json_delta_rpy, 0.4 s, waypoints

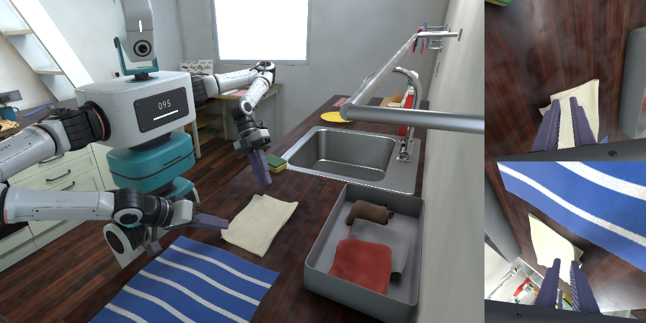R 414 -108 959, 31 74 -59, -87 -3 -50, 18. L 410 145 962, 50 -29 -82, 86 3 52, 18. Base. Camera 823 -566 1444, -52 73 -44, 83 55 -6

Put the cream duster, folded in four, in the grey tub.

{"right": {"position": {"x": -4.5, "y": -40.5, "z": 45.9}, "rotation": {"roll": 3.7, "pitch": 10.6, "yaw": -8.5}, "grip": 0.17}, "left": {"position": {"x": -0.1, "y": -8.2, "z": 57.8}, "rotation": {"roll": 2.6, "pitch": 9.1, "yaw": -1.9}, "grip": 0.17}, "base": {"forward": -0.1, "left": -0.1, "turn_left": 0.0}}
